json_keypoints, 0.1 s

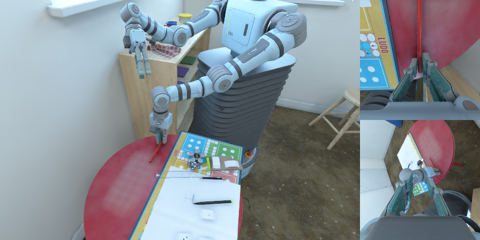R 549 26 928, 10 69 -72, 16 -72 -67, 34. L 527 133 642, 2 0 -100, 70 -71 1, 10. Camera 699 658 1253, -33 -67 -67, -90 43 1
{"right": {"points": [537.4, -57.4, 1013.8, 544.5, 45.0, 945.9, 553.2, 6.2, 909.7]}, "left": {"points": [524.6, 132.5, 762.4, 537.7, 121.8, 642.7, 516.4, 143.6, 642.3]}}

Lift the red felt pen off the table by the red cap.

{"right": {"points": [537.1, -57.1, 1014.0, 544.2, 45.2, 946.1, 552.9, 6.4, 909.8]}, "left": {"points": [523.9, 131.8, 781.5, 533.2, 125.0, 661.6, 519.2, 139.3, 661.4]}}
